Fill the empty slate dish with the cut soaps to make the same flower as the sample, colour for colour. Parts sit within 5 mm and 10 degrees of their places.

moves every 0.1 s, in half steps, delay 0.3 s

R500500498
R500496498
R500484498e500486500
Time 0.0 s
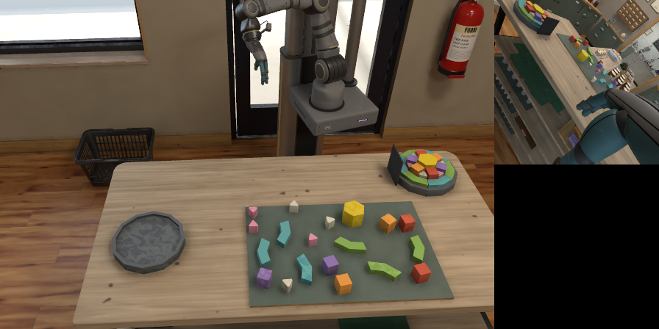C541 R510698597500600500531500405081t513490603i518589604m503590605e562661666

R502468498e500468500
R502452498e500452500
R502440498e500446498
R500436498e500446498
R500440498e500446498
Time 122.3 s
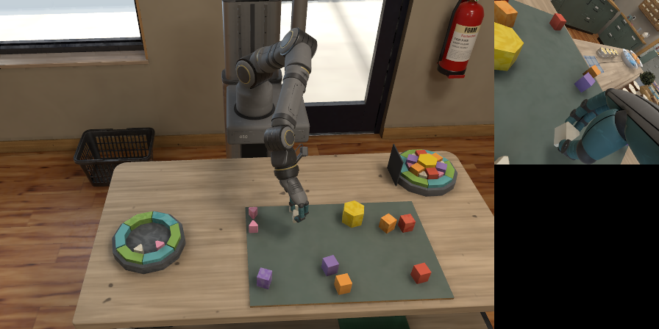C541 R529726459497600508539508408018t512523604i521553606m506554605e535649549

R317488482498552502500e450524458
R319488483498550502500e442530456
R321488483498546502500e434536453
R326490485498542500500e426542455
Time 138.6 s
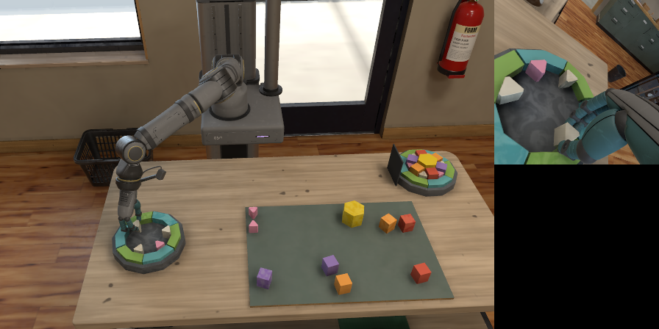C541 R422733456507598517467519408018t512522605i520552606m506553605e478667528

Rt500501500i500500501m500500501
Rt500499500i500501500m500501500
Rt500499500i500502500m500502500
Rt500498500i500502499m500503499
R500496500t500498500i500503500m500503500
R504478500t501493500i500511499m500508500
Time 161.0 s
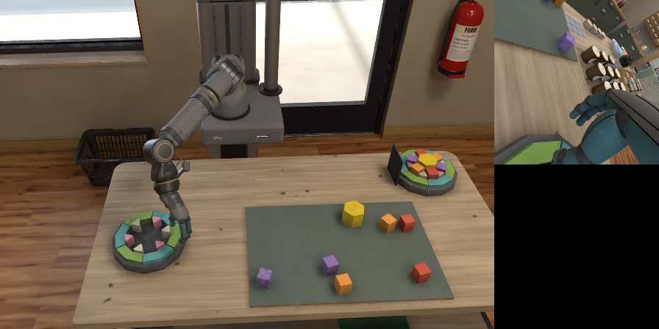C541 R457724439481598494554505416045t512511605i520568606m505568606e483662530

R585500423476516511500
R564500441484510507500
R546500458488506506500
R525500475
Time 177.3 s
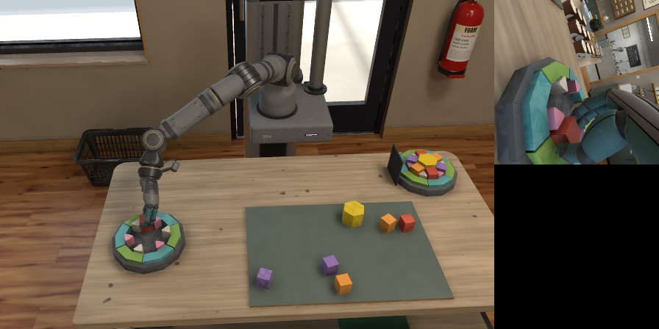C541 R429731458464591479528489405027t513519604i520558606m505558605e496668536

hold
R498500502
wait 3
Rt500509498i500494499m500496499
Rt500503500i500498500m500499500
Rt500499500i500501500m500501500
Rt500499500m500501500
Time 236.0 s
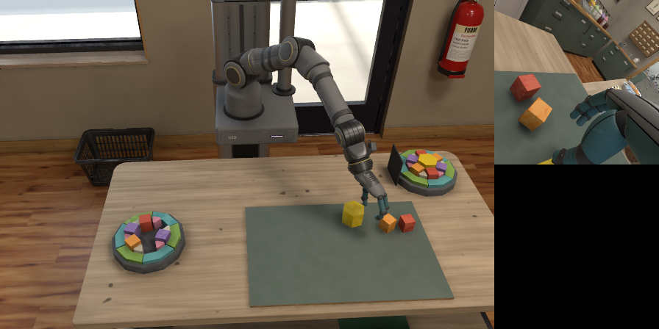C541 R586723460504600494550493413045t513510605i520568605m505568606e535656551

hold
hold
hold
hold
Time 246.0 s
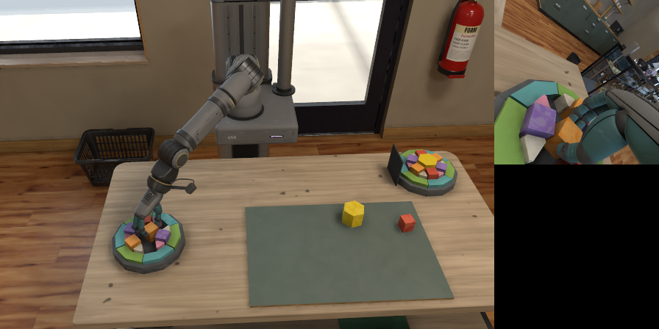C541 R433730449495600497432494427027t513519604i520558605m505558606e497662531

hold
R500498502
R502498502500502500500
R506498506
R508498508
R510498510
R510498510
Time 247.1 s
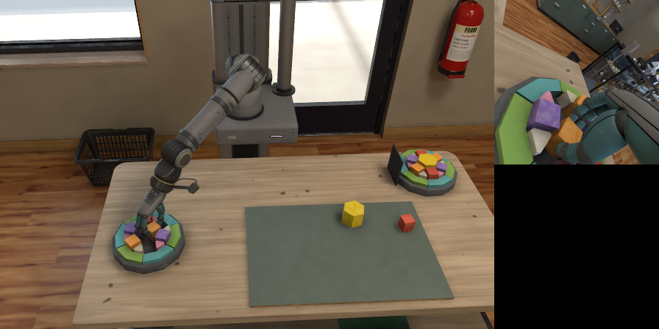C541 R435731451495600497432494427027t513519604i520558605m505558606e499660531

R510500510
R510498510
R510500512e514496505
R510498512
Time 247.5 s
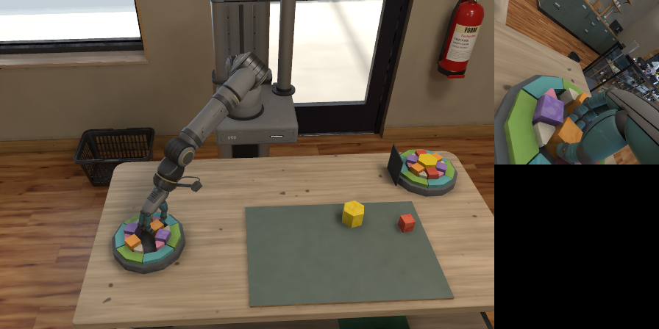C541 R437731453495600497432494427027t513519604i520558605m505558606e501659533

R508500510i499494499m501493497
R508502506
R504502504
hold
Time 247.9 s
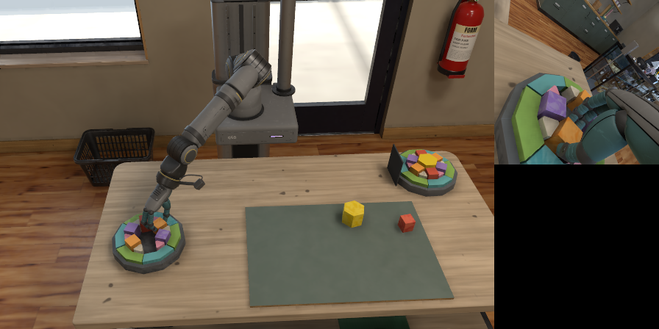C541 R439731455495600497432494427027t513519604i520558605m505558606e503657534

hold
hold
Rt500508498i499496499m499495498
Rt500502500i500499500m500499500
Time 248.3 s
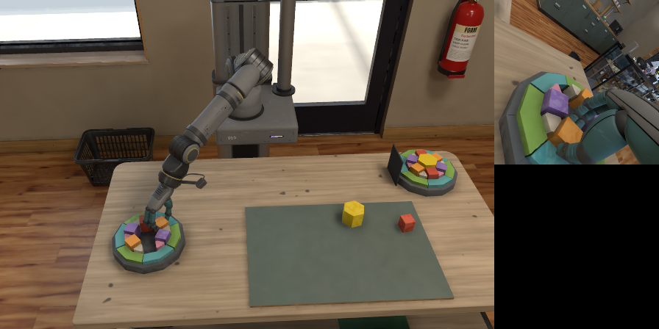C541 R439731455495600497431494427027t513519604i520558605m506558605e504657534

Rt500499500i500501500m500501500
Rt500498500i500501500m500501500
Rt500498500i500502500m500502500
R500498500t500497500i500502500m500502500
R502480500t500494500i500507500m500508500
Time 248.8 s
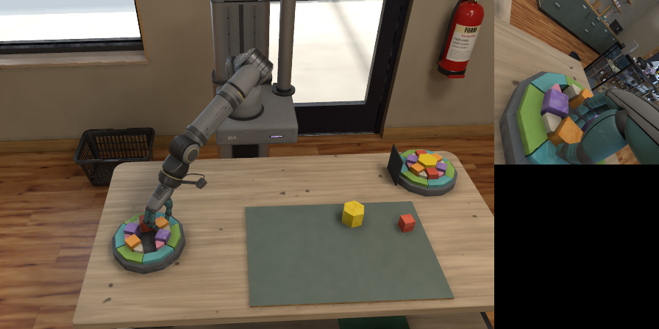C541 R439731455495600497431494427029t513518605i520559605m506559606e504657534

R510462500t500494500i500507500
R544452502500496498500
R584456503498490498500m499502500
R628470505496484496500
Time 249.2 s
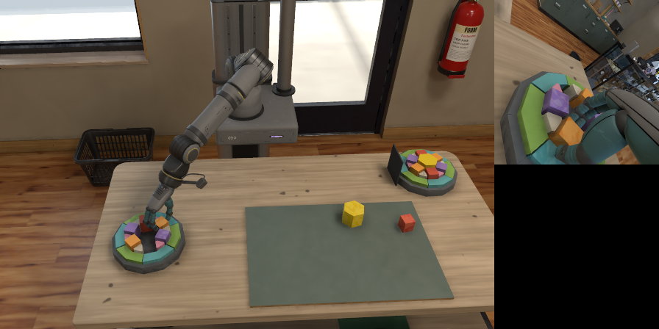C541 R440731455495600498432495427035t512515604i520562605m506562606e504657534

R654484508496480496500
R668494509496476494500
R672498509496472494500
R672500509496470492500e552476554
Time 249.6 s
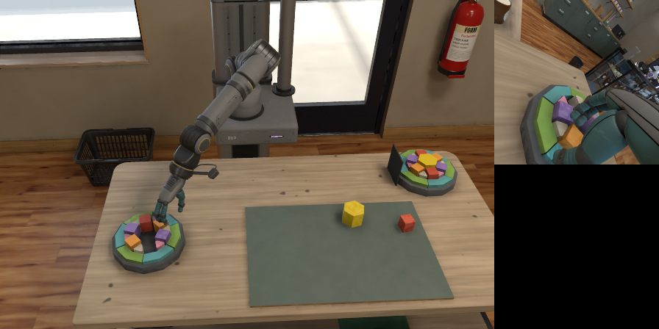C541 R455723456496600496436494423045t512511604i520568605m505568606e514650542

R672502507496468490500e544480550
R672502507496466490500
R672502507496466490500
R672502509496464490500
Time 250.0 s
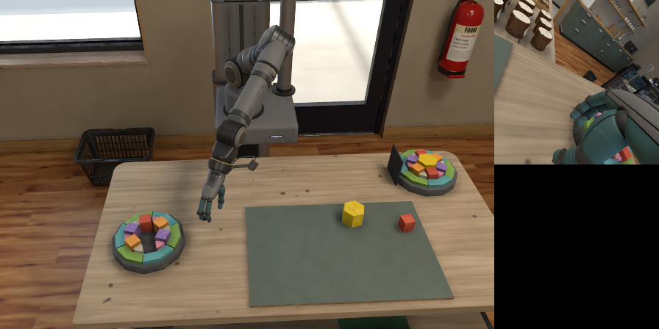C541 R484723457501600493449494414045t512511604i520568605m505568606e523645551

R672502507496464488500
R672500507496462488500
R672500507496464488500
R672500507496464488500
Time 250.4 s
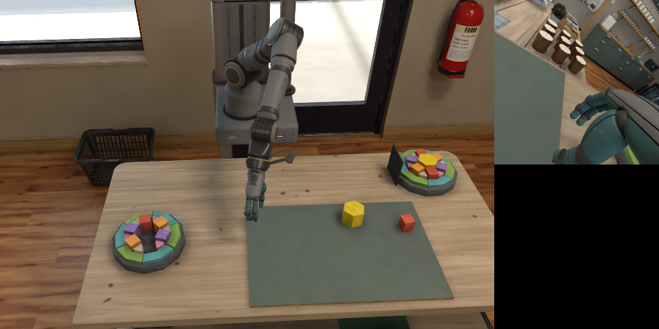C541 R513723458508599491466494406045t512511604i520568605m505568606e528643558

R670502507498464488500
R672502507498464488500e528526497
R672500507498466488500
R672500507498468490500
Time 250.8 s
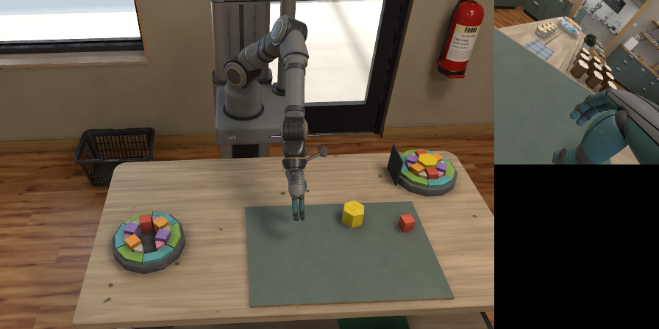C541 R542723460516598492487494401045t512511604i520568605m505568606e531644559

R670500507500470490500
R662502506500474490500
R650502504500478492500
R630500503500482494500
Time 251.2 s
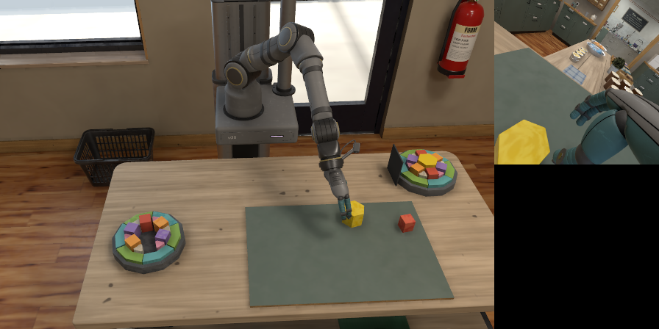C541 R568724461522597495504494400045t512511604i520568605m505568606e535649558

R608500502500486494500
R582500503
R558500502500494496500
R532500501
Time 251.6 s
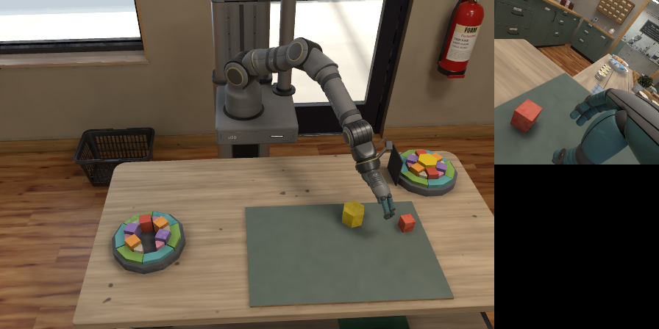C541 R597724462526596499518494402045t512511604i520568605m505568606e543663555

hold
R502498500
hold
hold
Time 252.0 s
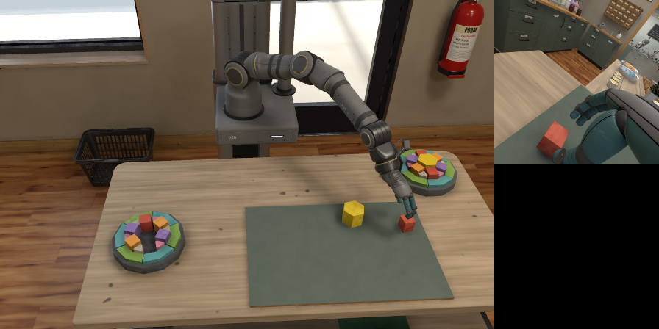C541 R607724462528596500522494403045t512511604i520568605m505568606e544668553

hold
hold
R496498498
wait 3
R504508492
R511518484500502500500
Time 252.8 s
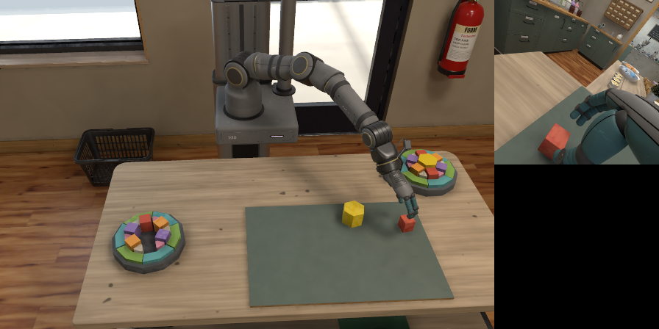C541 R607724462528596500522494403045t512511604i520568605m505568606e544669552

R511534482
R508544488
R504546496
R500538498
R498522498
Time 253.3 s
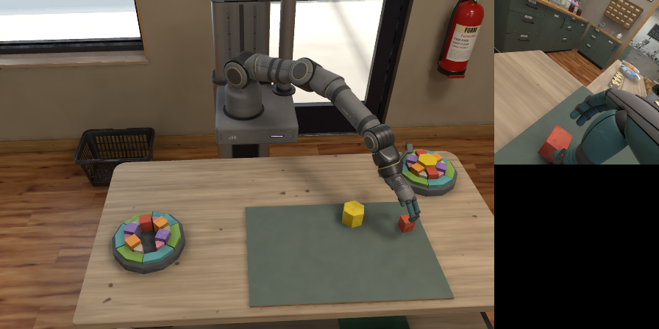C541 R608727460528596500521494402045t512511604i520568605m505568606e544673550

hold
hold
hold
Rt500504500i500497500m500497500
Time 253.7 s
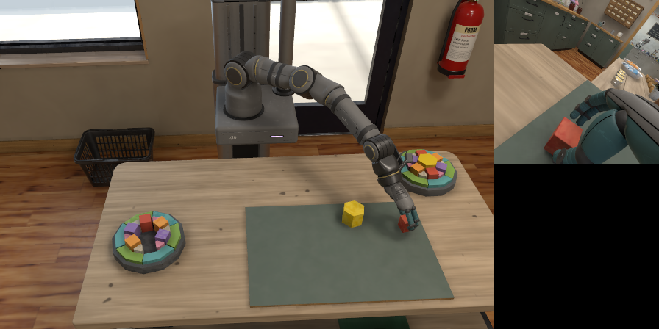C541 R609734459528596500521494402045t512511604i520568605m505568606e544678548

R498500502t500506500i500495500m500495500
R500500502m500495500
Rt500505500i500495500m500494500
Rt500504500i500495500m500494500
Rt500504500i500495500m500494500
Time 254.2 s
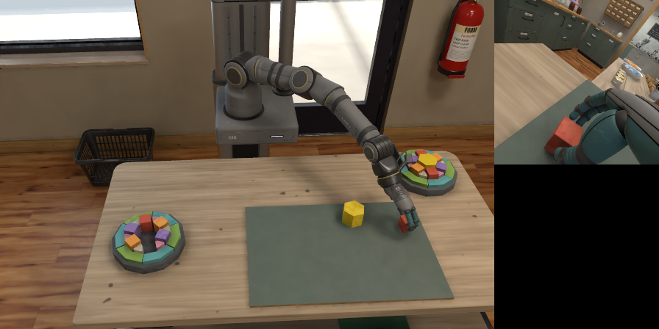C541 R609734459528596500521494402038t513514605i520565605m505565606e544678548

Rt500504500i500495500m500494500
Rt500499500i500495500m500499500
Rt500504499i500499500m500498499
Rt501509498i500498499m500496498
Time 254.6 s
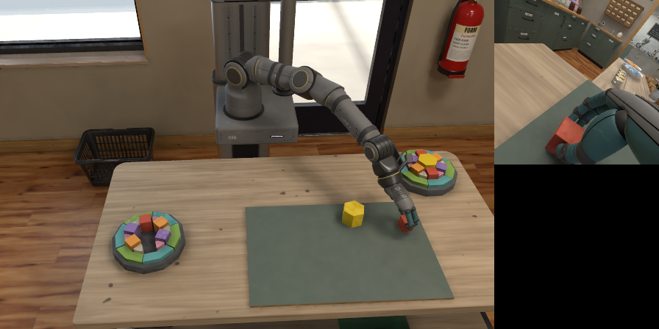C541 R609734460528596500521494402029t513518605i520559605m505559606e544678549

Rt501515497i499496499m500494498
Rm500494498
Ri499494499m500493498
hold
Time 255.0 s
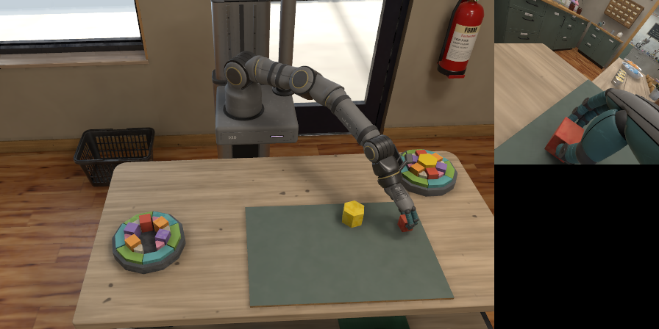C541 R609734460528596500521494402028t513518604i520558605m505558606e544678549

hold
R498478500
R494454500
R474428497
R446416494498500500500
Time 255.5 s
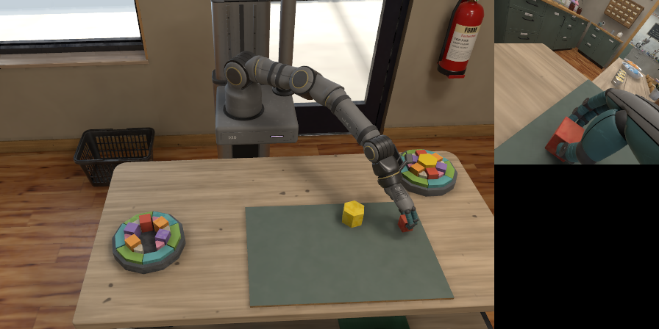C541 R609734460528596500521494402027t513519604i520558606m506558606e544678549

R400428488e475398523
R362448485e455392518
R337474484e434396505
R327488483502498500500e418410493
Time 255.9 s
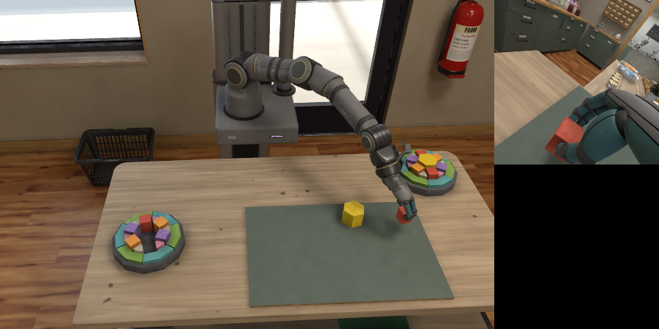C541 R604723459528596499521493402027t513519604i520558606m506558606e543671550

R324496485
R325498483502496502500
R325500483
R325500483500496502500
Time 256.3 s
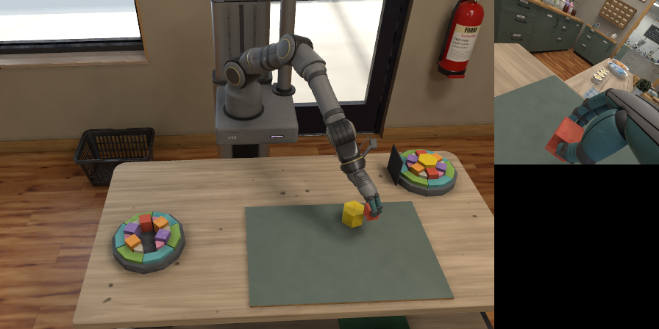C541 R578718456529596499521493403027t513519604i520558606m506558606e533653552

R325498483
R325498483500496500500e421486483
R327498481
R327500481
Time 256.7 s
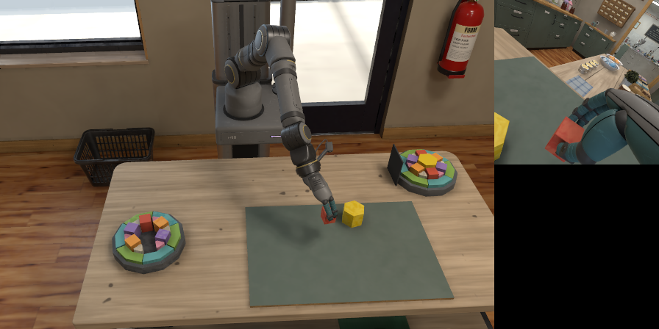C541 R549718453528596500523493403027t513519604i520558606m506558606e517644549

R327498481500498500500
R325498483502496500500
R325498483
R327498483
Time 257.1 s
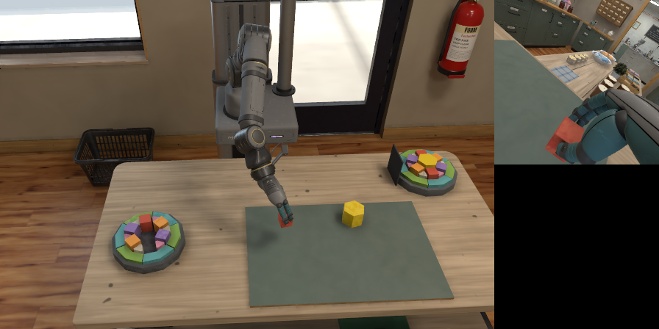C541 R520718450528596500525493403027t513519604i520558606m506558606e504642546

R335500484500498500500
R347500484
R368500487
R390500490e451548478
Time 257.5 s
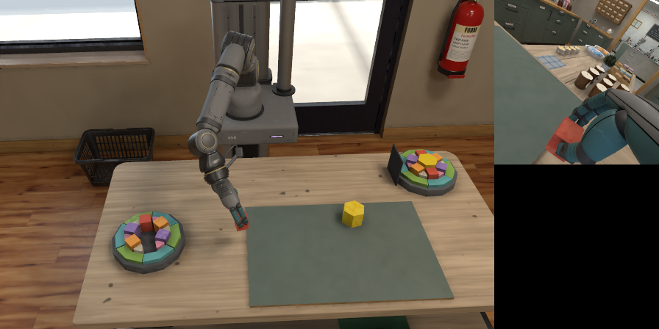C541 R491718447528596502526494404027t513519604i520558606m506558606e492646541

R418500493
R440500496
R466498497
hold
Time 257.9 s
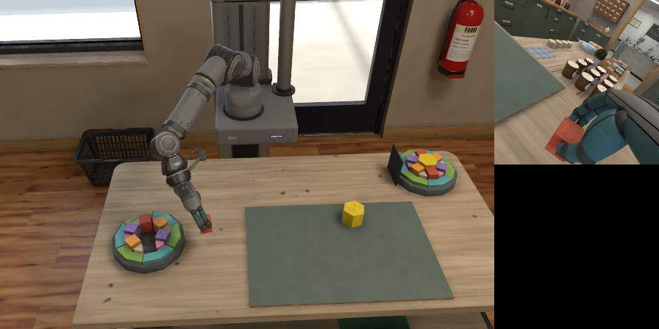C541 R468718445528596502527494404027t513519604i520558606m506558606e480656536

R496498498
hold
hold
hold
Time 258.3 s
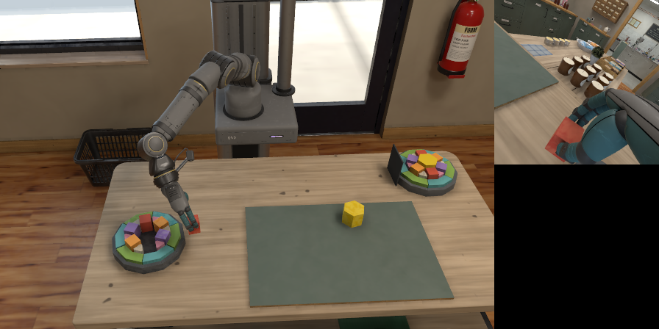C541 R463718444528596502527494404027t513519604i520558606m506558606e477659535

hold
hold
R502500502
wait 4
B500496500
